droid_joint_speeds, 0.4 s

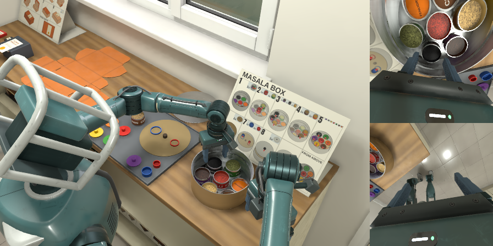R joints 115 49 -92 98 -71 105 -129, 442 -237 290, 0 0 -100, 0 -100 0, 110. L joints 76 29 -75 77 76 -95 -52, 547 158 77, 0 0 -100, -99 13 0, 61. Torso joints 397. Base. Camera 86 -553 1035, 31 65 -69, 90 -43 0

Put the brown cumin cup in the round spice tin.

[0.00, 0.00, 0.00, 0.00, 0.00, 0.00, 0.00, 0.00, 0.22, 0.25, 0.11, 0.24, 0.21, -0.26, 0.00, 0.45, 0.001, 0.000, 0.000, 0.000]
